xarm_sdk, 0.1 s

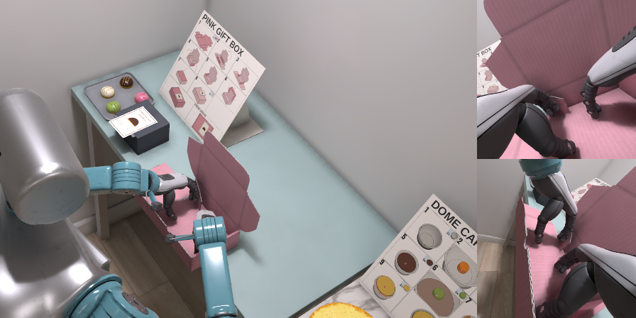R 481 -61 17, -3 4 -100, 81 58 0, 75, tips 15 2 124, 21 91 126, 4 91 125. L 520 37 31, 15 -29 -94, -99 -4 -14, 60, tips 15 -9 125, 21 -84 125, 4 -84 125. Base. Camera -206 -610 1319, 55 38 -74, 66 -74 11
right.set_servo_cartesian([481.2, -61.4, 17.0, 179.8, -2.9, 125.7])
right.set_gripper_position(661)
right.move_thumb(14.9, 1.6, 124.4)
right.move_index(20.9, 91.4, 125.7)
right.move_middle(4.2, 91.2, 125.3)
left.set_servo_cartesian([520.1, 37.3, 30.7, -171.5, -17.3, -90.3])
left.set_gripper_position(529)
left.move_thumb(15.3, -9.2, 124.6)
left.move_index(21.4, -83.7, 125.4)
left.move_middle(4.1, -84.2, 125.2)
base.move(0.0, 0.0, 0.0)

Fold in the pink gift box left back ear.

right.set_servo_cartesian([478.9, -63.2, 4.9, 182.4, -3.5, 125.6])
right.set_gripper_position(705)
right.move_thumb(15.0, 1.7, 124.4)
right.move_index(20.9, 91.6, 125.6)
right.move_middle(3.3, 101.0, 126.4)
left.set_servo_cartesian([527.0, 32.4, 28.7, -169.7, -17.7, -90.0])
left.set_gripper_position(530)
left.move_thumb(15.4, -9.3, 123.8)
left.move_index(20.8, -84.5, 124.7)
left.move_middle(4.1, -84.3, 125.2)
base.move(-0.1, -0.1, 0.0)
